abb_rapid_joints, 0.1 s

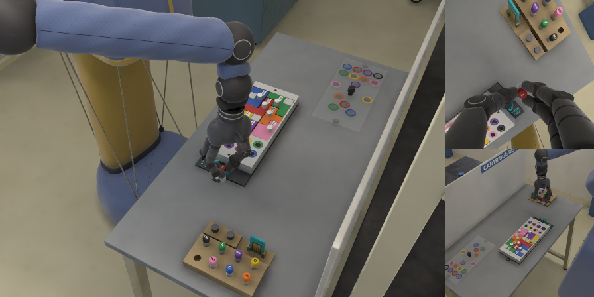R joints 120 43 -122 112 -76 15 -86, 704 -300 996, -3 -7 -100, -50 -86 7, 5, tips 0 -14 176, 15 12 177, -15 15 178. Torso joints 673. Base. Camera 1201 -902 1916, -43 52 -74, 76 65 1
MoveAbsJ [119.5,43.3,-122.5,112.2,-76.2,14.9,-86.1], vmax, fine, tool0;
g_MoveTo 4.8;
Set_thumb [0.0,-13.5,176.2];
Set_index [15.2,12.3,177.3];
Set_middle [-15.2,15.3,178.2];
Set_torso [673.0];
Set_base [0.0,0.0,0.0];

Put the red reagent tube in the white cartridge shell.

MoveAbsJ [119.1,39.4,-120.9,115.9,-74.3,15.6,-78.3], vmax, fine, tool0;
g_MoveTo 0.0;
Set_thumb [0.0,-3.3,171.9];
Set_index [15.2,6.1,175.0];
Set_middle [-15.2,5.1,174.6];
